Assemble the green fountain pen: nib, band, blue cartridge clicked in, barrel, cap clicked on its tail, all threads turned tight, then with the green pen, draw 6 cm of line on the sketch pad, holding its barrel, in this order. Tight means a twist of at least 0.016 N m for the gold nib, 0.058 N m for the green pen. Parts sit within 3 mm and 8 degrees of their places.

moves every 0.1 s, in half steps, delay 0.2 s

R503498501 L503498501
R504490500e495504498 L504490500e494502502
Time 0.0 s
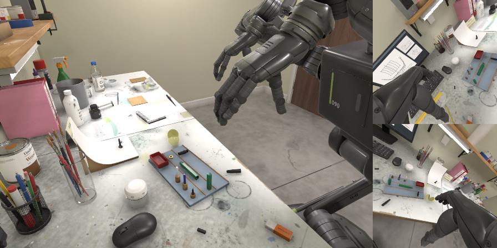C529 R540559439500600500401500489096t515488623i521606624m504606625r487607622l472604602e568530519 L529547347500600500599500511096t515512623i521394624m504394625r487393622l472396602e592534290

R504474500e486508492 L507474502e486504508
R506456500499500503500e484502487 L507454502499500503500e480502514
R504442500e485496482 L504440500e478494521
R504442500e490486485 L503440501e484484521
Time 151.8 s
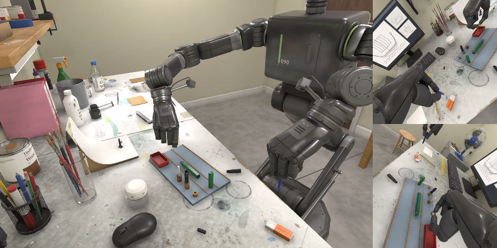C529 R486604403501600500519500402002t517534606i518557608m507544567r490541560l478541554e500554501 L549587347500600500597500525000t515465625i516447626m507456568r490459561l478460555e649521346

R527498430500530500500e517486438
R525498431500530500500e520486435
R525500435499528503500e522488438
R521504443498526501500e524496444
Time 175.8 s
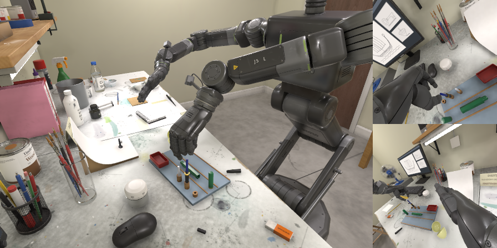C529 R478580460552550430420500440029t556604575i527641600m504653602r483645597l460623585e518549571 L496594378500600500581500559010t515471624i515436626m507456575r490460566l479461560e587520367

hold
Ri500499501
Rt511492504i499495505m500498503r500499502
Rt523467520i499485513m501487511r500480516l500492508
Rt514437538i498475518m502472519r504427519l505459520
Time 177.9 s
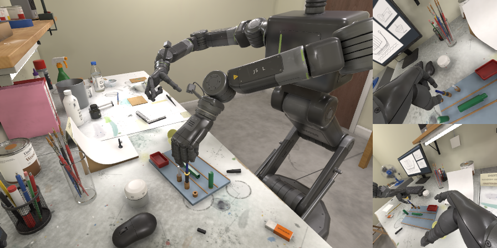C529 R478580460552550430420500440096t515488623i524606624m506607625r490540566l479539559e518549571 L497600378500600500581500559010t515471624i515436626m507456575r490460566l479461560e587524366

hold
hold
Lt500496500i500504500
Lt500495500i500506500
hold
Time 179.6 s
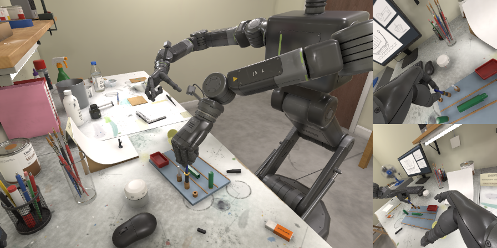C529 R478580460552550430420500440096t515488623i524606624m506607625r490540566l479539559e518549571 L497601378500600500581500559000t515463624i516446626m507456570r490460562l479461556e587525366

Lt500495499i501506499m500500497r500499498l500499498
Ll500499499
Li501507498m499500500r499498500
L504494500m500500501l500500501
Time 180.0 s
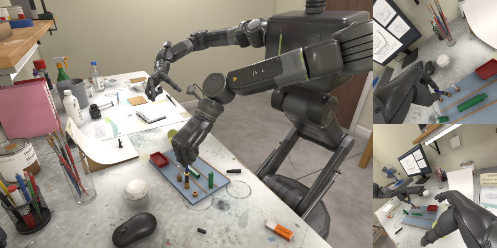C529 R478580460552550430420500440096t515488623i524606624m506607625r490540566l479539559e518549571 L497601378500600500581500559000t515463625i516445626m507456567r490460559l479460553e587525366

L504490500t501494498i501506498r500499501
L504484499
L502482499
L502478499e503486501
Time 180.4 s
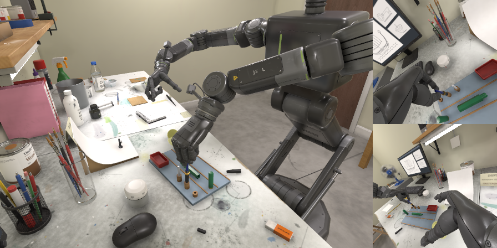C529 R478580460552550430420500440096t515488623i524606624m506607625r490540566l479539559e518549571 L497600379500600500581500559000t515464625i516446626m507456567r490459560l479460554e587524366

L503472501e500480504
L502470499
L502470499
L502478499
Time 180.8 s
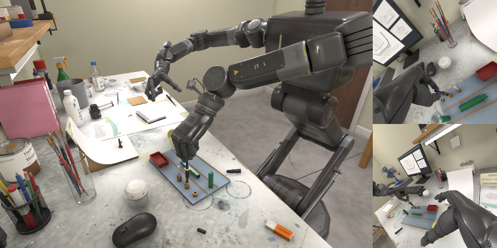C529 R478580460552550430420500440096t515488623i524606624m506607625r490540566l479539559e518550571 L497596379500600500581500559000t515464625i516446626m507456567r490458560l479460554e587522366

hold
hold
hold
hold
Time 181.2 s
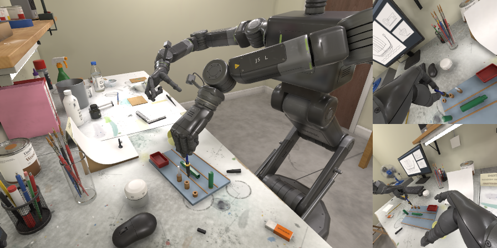C529 R478580460552550430420500440096t515488623i524606624m506607625r490540566l479539559e518550571 L497593378500600500581500559000t515464625i516446626m507456567r490458560l479460554e588520366

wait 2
Rt500504501i500492501m500496500 L504478499
R506498493499500498500t500509501i500487501m500490500 L504458500
R521506464493498494500t500511501i500485501m500488500 L506446504
R539516428484498487500t499513500i500488500m500488500 L512450515503500501500
R551524402478496482500t499512500i500488500m500488500e475554450 L525462527506500504500e517472494
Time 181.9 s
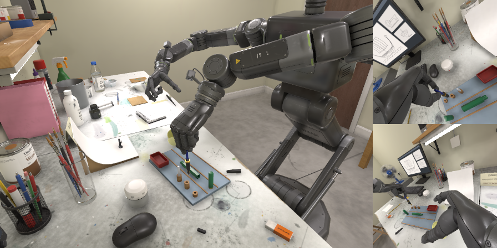C529 R478580459552549430420500440089t516494624i524595625m506600625r490540566l479539559e517550571 L497589378500600500581500559000t515464625i516446626m507456567r490458560l479460554e589518366

R553524397477496483500t500512500i500488500m500488500e476562441 L536470538509500507500
R554524394477496483500t500513500i500488500m500488500e480570435 L544476550510500509500
R557524395477496483500t500512500i500488500m500488500e488578430 L546478555510500509500
R554520405479498484500t500510500i500488500m500488500e495576431 L550480558510500509500
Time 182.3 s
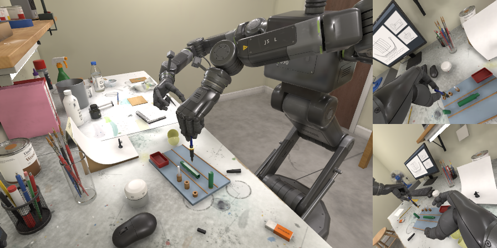C529 R487584441559533426422500438059t515509624i524580625m506585625r490540566l479539559e513558563 L501582384497600503581500559000t515464625i516446626m507456567r490458560l479460554e592513365

R551518414484498487500t500509500i500495500m500488500e504572437 L550482558512500508500
R547516431t500509500i500495500m500495500 L552484559512500508500
R543510443497500497500t500503500m500495500 L546484555510500509500
R541508450t500504500m500497500 L531488537507500506500
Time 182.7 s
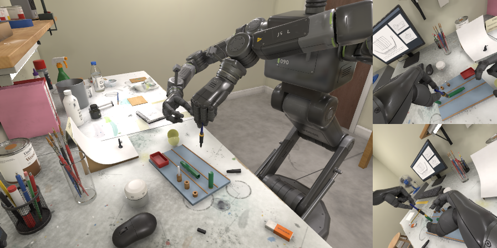C529 R497588424563518424423500436033t515522624i524569625m506570626r490540566l479539559e512573550 L510579396491599510581501559000t515464625i516446626m507456567r490458560l479460554e597510362

R542508452t500501500m500498500 L515494516
R539508455t501507499i499496499m500497499r500501498l500500498
R533508462t500501500i500499500m500499500r500501500l501500500
R521504477t500505499i500498499m500497499r500500499l500500499
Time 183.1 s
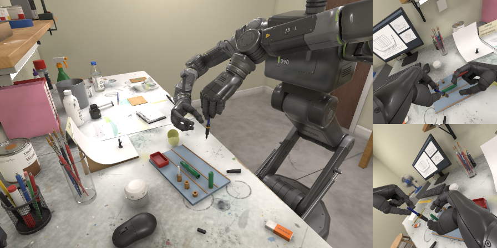C529 R505590414563517424423500436026t515526625i524566625m506567625r490540566l479539559e511576542 L515577402487598513580502559000t515464625i516446626m507456567r490458560l479460554e600509361

Rt500499500i500502500m501500500r500500501l500500501
Rt500499500
R503498501
Rm500501500
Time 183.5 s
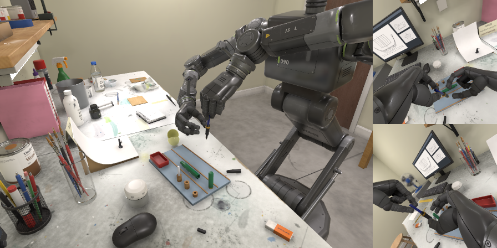C529 R508591410563517424423500436021t515529624i524565625m506565625r490540566l478539559e510576538 L515577402488598514580502559000t515464625i516446626m507456567r490458560l479460554e600509361

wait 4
R510500492
R515500484497500499500
R519500478
R518500480499500498500
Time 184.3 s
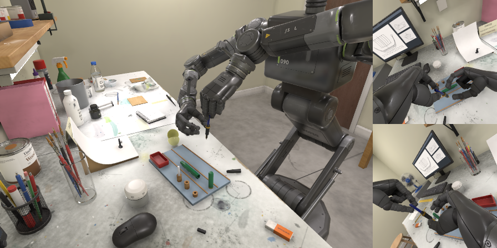C529 R509591409563517424423500436023t515528624i523566625m507566625r490541566l478539559e510576538 L515577402488598514581502559000t515464625i516446626m507456567r490458560l479460554e600509361

R515502484
R513500489
R506500493
hold
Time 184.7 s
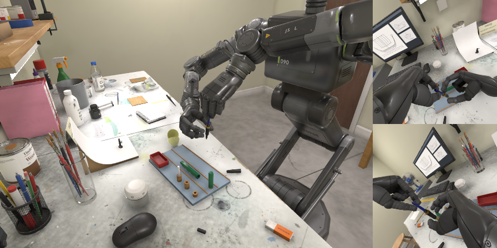C529 R512592406563516424423501436023t515528624i523566625m507566625r490541566l478539559e509577535 L515577402488598514580502559000t515464625i516446626m507456567r490458560l479460554e600509361

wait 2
Rt500502500i500499500m500498500
Rt500504500i500497500m500496500
Rm500496500
Rt500504500i500497500m500496500
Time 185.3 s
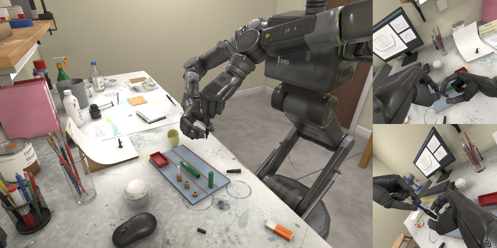C529 R512592405563516424423501436023t515528624i523566625m507566625r490541566l478539559e509577534 L515577402488598514581502559000t515464625i516446626m507456567r490458560l479460554e600509361

Rt500503500i500496500m500496500
Rt500503500m500496500
Rt500503500i500496500m500496500
Rt500503500i500496500m500495500
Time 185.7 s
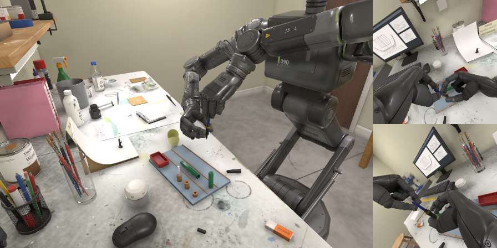C529 R512592405563516424423501436013t515533624i523562625m507561625r490541566l478539559e509577534 L515577402488598514581502559000t515464625i516446626m507456567r490458560l479460554e600509361

Rt500499500i500496500m499500500
Ri500498500m500501500
Rt500505499m500498499r500500499l501500499
Rt500507498i500500499m500497499r500500497l501500498
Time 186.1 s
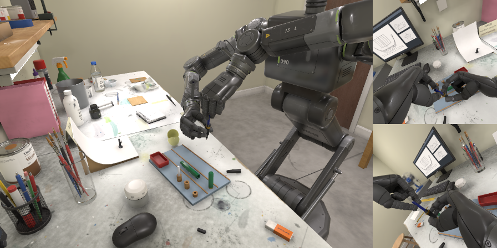C529 R512592405563516424423501436009t515533625i524558625m507557626r490541566l478539559e509577534 L515577402488598514581502559000t515464625i516446626m507456567r490458560l479460554e600509361

Rl501500497
Rt500505499i500499499r500500497
Rr500500497l500501498
Rr500501498
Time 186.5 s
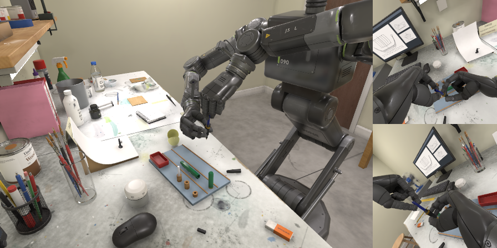C529 R512592405563516424423501436008t515535624i524558625m506557625r490541564l479539558e509577534 L515577402488598514581502559000t515464625i516446626m507456567r490458560l479460554e600509361

Ri499498500l500501499
Lt502494498i501505498m500500501
hold
hold
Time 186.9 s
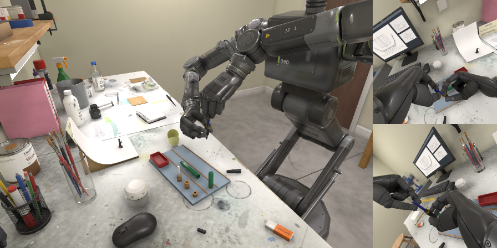C529 R512592405563516424423501436008t515535624i524558625m506557625r490541561l479540555e509577534 L515577402488598514581502559000t515464625i516446626m507456567r490458560l479460554e600509361

Rt501508497i500496498m500495498r500500499l500500499
Rt501510497r500500497l500500498
Ri499495499m500494498
Rr499501497l500501498
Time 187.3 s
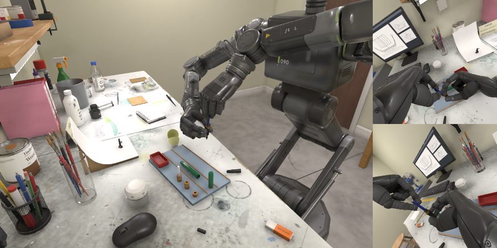C529 R512592405563516424423501436008t515535624i523558625m506557625r490541561l479540555e509577534 L515577402488598514581502559000t516463624i516445626m507456568r490458560l479460554e600509361

Rl500501498
Rr500501498
hold
Lt500498499i500503499
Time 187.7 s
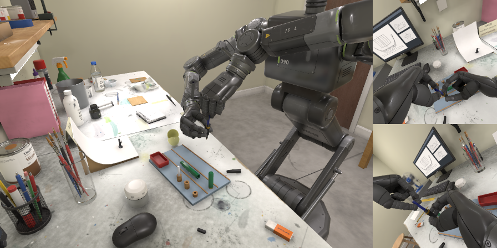C529 R512592405563516424423501436007t515535624i523557626m507557625r490542558l478541552e509577534 L515577402488598514581502559000t516463624i516445626m507456568r490458560l479460554e600509361

Lt500501500i500501500
Li500499500
Lt500501500i500498500
Lt500502500i500497500
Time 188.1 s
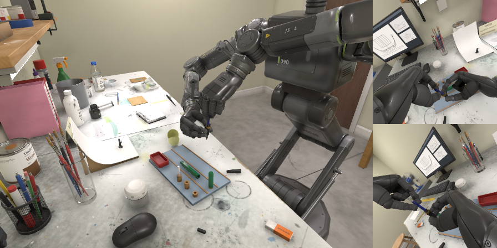C529 R512592405563516424423501436007t515535624i523557626m507557625r490542557l478541552e509577534 L515577402488598514581502559000t516464624i516445626m507456568r490458560l479460554e600509361

Lt500503500i500497500
Lt500508500i499491499m500500502r500500502l500500502
Lm500501503
Lt500504500m500501504l500500503
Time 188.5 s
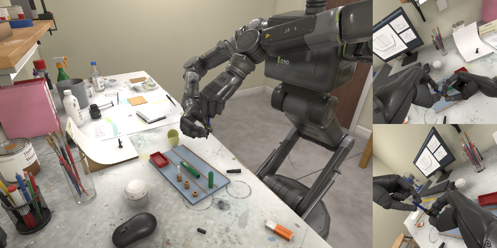C529 R512592405563516424423501436007t515535624i523557626m507556625r490542557l478541552e509577534 L515577402488598514581502559002t516466624i516442626m507456568r490458560l479460554e600509361

Lt499501500r500500502
Lm499500502
Lm499500502r499500502l500500501
Lr499500502l500500501
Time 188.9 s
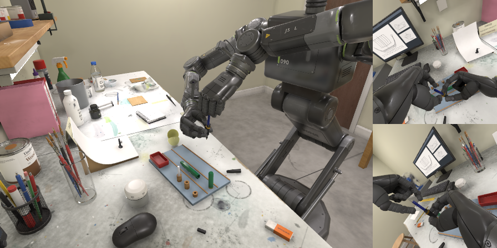C529 R512592405563516424423501436007t515535624i523557626m507556625r490542557l478541552e509577534 L515577402488598514581502559011t515472624i515434625m507457572r490459563l478460557e600509361

hold
Lr500501501
Rt501512497i500495498m499494497r499501499 Ll501501501
Rt501515495i499493497m499492496l500501499 Lr500501501
hold
Rt502516494i499493497m499491496 Lr500500501
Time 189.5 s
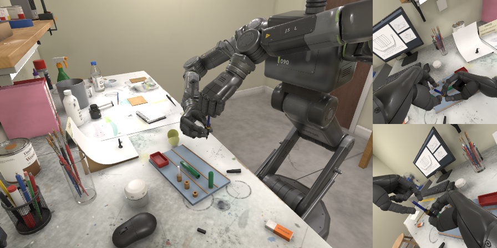C529 R512592405563516424423501436007t515535624i524557625m507556625r490543556l478541552e509577534 L515577402488598514581502559011t515472624i515434625m506457574r490459565l478460559e600509361

hold
hold
L504484499
L505470496
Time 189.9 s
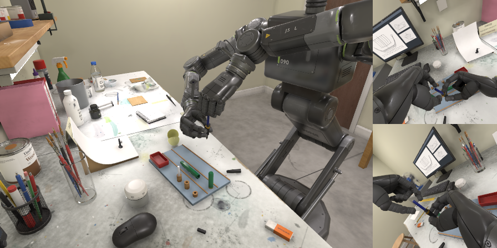C529 R512592405563516424423501436006t516535624i524557625m507556625r490543556l478542551e509577534 L515577402488598514581502559011t515472624i515434625m506457574r490460566l479461560e600509361

L507462495
R501496504 L508464493
R491498521 L516466481
R476498539 L524470467e537484486
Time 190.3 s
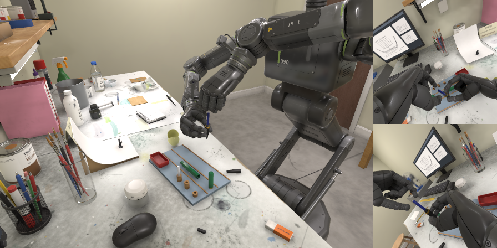C529 R512592405563516424423501436006t516535624i524557625m506556625r490543556l478542551e509577534 L515572401488598514580502559011t515472624i515434625m506457574r490460566l479461560e601507361

R467498553 L531474456
R466496551 L531476456
R479498536 L523486470
R490498514
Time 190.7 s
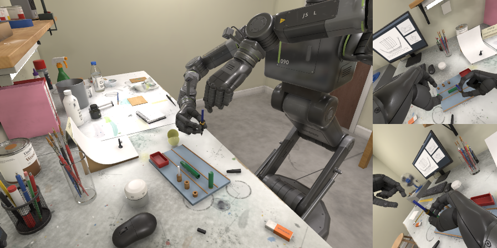C529 R507592412563516424423501436006t516535624i524557625m506556625r490543556l478542551e511578539 L519567395487598514580502559011t515472624i515434625m506457574r490460566l479461560e608505358

L503498497
hold
hold
Lt500501500i500498501m500499501
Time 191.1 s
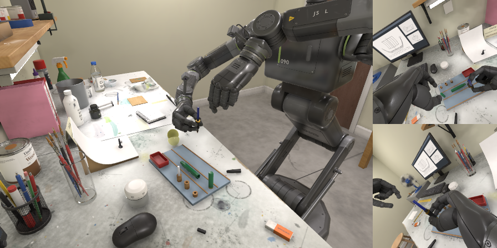C529 R505592415563516424423501436006t516535624i524557625m506556625r490543556l478542551e513579543 L521566392488598514581502559011t515472624i515434625m506457574r490460566l479461560e612505356

Lt500510502i500488503m500499512
Lt500524502i501476502m499487534
Lt500534500i504468499m498456548
Lt500531497i508473497m498442538
Li507484496m501455516
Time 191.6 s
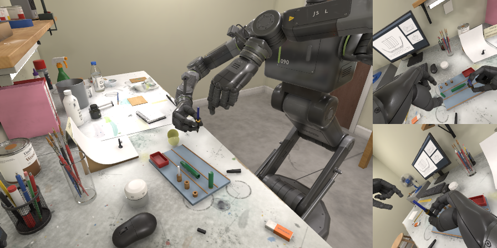C529 R505592415563516424423501436006t516535624i524557625m506556625r490543556l478542551e513579542 L521566392488598514581502559028t515482626i515422628m506456588r490460566l479461560e612505356

Lm502473502
Rt500516495
Lm501494500
hold
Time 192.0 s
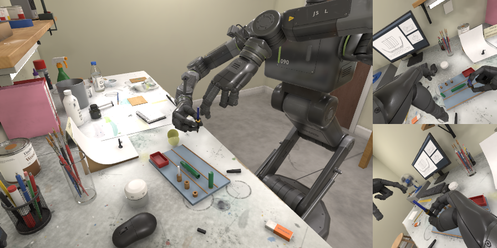C529 R505592415563516424423501436006t516535624i524557625m506556625r490543556l478542551e513579542 L521566392488598514581502559096t515512623i523395624m505399626r490460566l479461560e612505356

hold
hold
hold
hold
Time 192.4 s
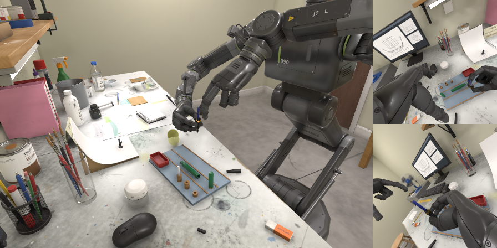C529 R505592415563516424423501436006t515535624i524557625m506556625r490543556l478542551e513579542 L521566392488598514581502559096t515512623i523394624m506393626r490460566l479461560e612505356

hold
Rt501516495
hold
hold
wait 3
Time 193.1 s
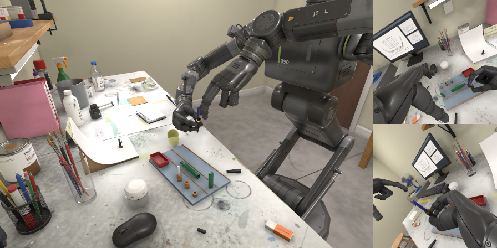C529 R505592415563516424423501436006t515535625i524557625m506556625r490543556l478542551e513579542 L521566392488598514581502559096t515512623i523394624m506393626r490460566l479461560e612505356

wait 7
R484494532e507498523
R468492561e514496544 L499504503t500493502i500507502m500503500
R452490582t502517494e521492556 L483530506497500497500t500487502i500514502m500509500
R453488584e522490554 L464562512493500494500t500484501i500516501m500512500
R452488582497500499500 L449586513491500493500i500512500m500511500
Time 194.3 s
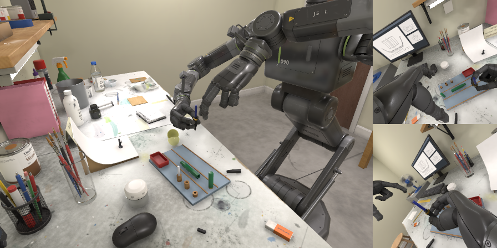C529 R502591420563516424423501436006t515535625i524557625m506556625r490543556l478542551e514579546 L521566392488598514580502559096t515511623i523396624m506394626r490460566l479461560e612505356

R452490582 L445596512491500493500t500491500i500510500m500511500e417538536
R454490582e525500538 L445596512490500491500t500490500i500512500m500512500
R454488582e525502533 L445596514488500492500t500486500i500512500m500512500
R456490581e523506528 L446598516489500493500i500511500m500512500
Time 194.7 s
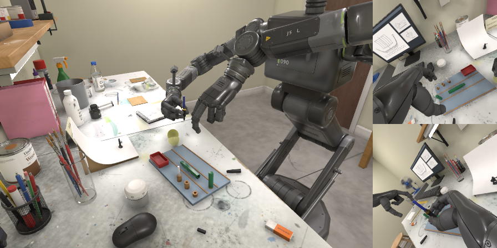C529 R493590436563515424423501436006t516535625i524557625m506556625r490543556l478542551e519577556 L513581394493599509581501559069t515495624i523413625m506408626r490460566l479461560e599511361

R456488576e519502523 L447594513489500493500t500490500i500512500m500512500
R472492551e513504512 L459586509t500491500i500511500m500513500e450578532
Re506504504 L472574506495500498500t500491500i500506500m500513500e467576521
R503496501 L490560502t500499499m500502499
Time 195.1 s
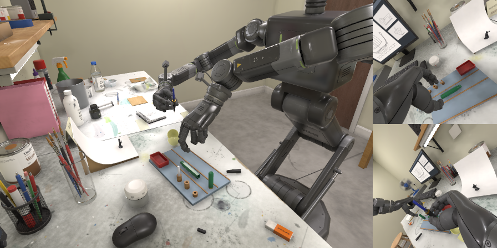C529 R483588452563515424423501436006t516535625i524557625m506556625r490543556l478542551e523577562 L502600396499600502581500559041t515481625i523428626m506423626r490460566l479461560e584521369

L497544499t501494499i500505499m500503499r500500498l500500498
L502524499500500500500t500497500i500502500m500502500r501500500l501500500
L503508501t500498500m500503500r501500500l501500500
Lt500495499i500502499m500504499r500500498l500500499
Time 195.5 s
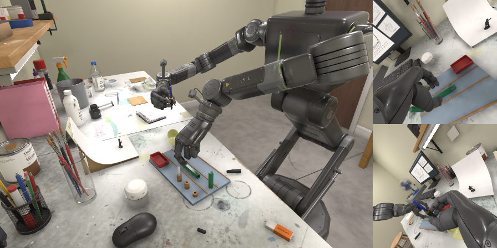C529 R482588454563515424423501436006t516535625i524557625m506556625r490543556l478542551e524578563 L498612397500600500581500559026t515475624i523435625m506432625r490460566l479461559e580532372

Lt500499500i500499500m500501500r499500500l500500501
Lt500496499i500501499m500502499r499500500l499500500
Lt500501501i500498501m500499501r500500502l500500501
hold
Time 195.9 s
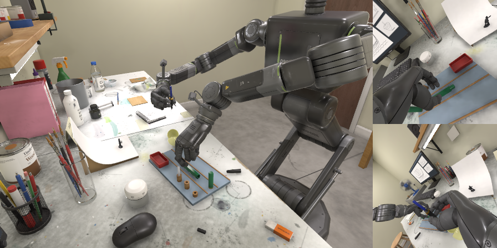C529 R482588454563515424423501436006t516535625i524557625m506556625r490543556l478542551e524578563 L498614397500600500581500559018t515470624i523437625m506436625r490460565l479461559e580533372

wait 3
L502508499
L502520499
L502528499
L502526499
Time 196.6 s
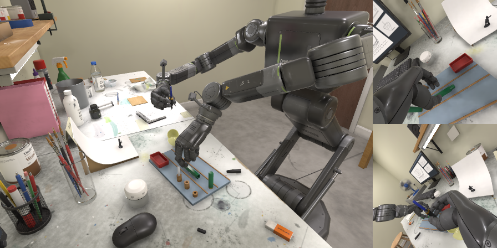C529 R482588454563515424423501436006t516535625i524557625m506556625r490543556l478542551e524578563 L498615397500600500581500559020t515471625i523436626m506435626r490460566l479461559e580533372

L502520499
L504514500
L504510499
L504508499
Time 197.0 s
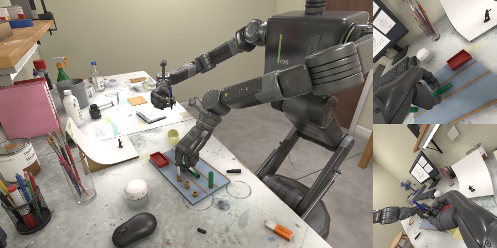C529 R482588454563515424423501436006t516535625i524557625m506556625r490543556l478542551e524578563 L498619397500600500581500559020t515471625i523436626m506435626r490460566l479461559e579537373

hold
L502500499
hold
hold
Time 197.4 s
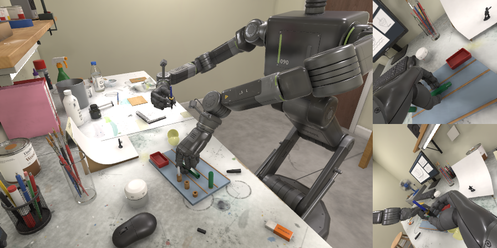C529 R482588454563515424423501436006t516535625i524557625m506556625r490543556l478542551e524578563 L498621397500600500581500559020t515471625i523436626m506435626r490460566l479461559e579538373

Lt500497500i500503500m500502500
Lt500494500i500506500m500505500
Lm500506500
Lt500493500i500507500m500506500
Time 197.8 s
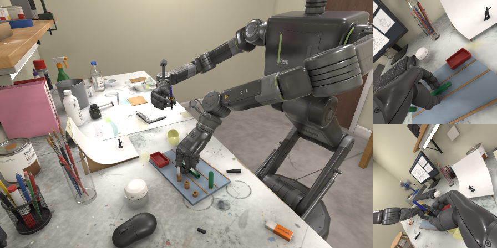C529 R482588454563515424423501436006t516535625i524557625m506556625r490543556l478542551e524578563 L498621397500600500581500559019t515471625i523437626m506436626r490460566l479461559e579538373

Lt500497499i500503499m500506499
Lt501494498m500502499
Lt501490497i499503498m500502498r500500498l500500498
Lt501489497r500500497l501500497
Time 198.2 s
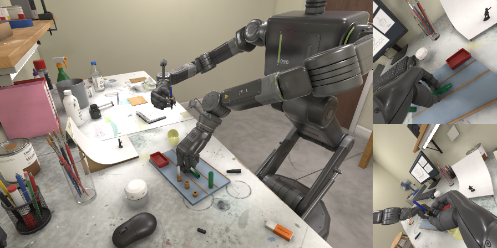C529 R482588454563515424423501436006t516535625i524557625m506556625r490543556l478542551e524578562 L498621397500600500581500559012t515469625i524442626m506442626r490460566l479461559e579538373

Li499504499m500503499
Lm500503499r500500497l501499497
Lr500500497
hold
